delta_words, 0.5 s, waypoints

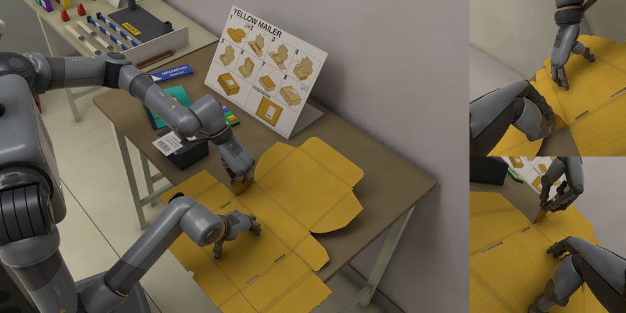R -5 998 657, 4 100 1, 67 -4 74, 96, tips 17 -13 121, 29 106 123, 6 108 124, -18 107 121. L 9 933 806, 10 99 9, -71 0 71, 0, tips 16 -31 123, 23 -45 123, 6 -47 124, -13 -42 57. Base. Camera 1833, 0 72 69, 100 0 0

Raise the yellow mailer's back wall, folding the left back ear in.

R right 1 down 15 near 1 tipleft 1 close 9t501505501i500500500m500498502r500500500 L left 24 down 19 near 34 tipaway 11 ccw 5 tipright 10 open 1t503489497i500504498m500507496r500499499 B500500500
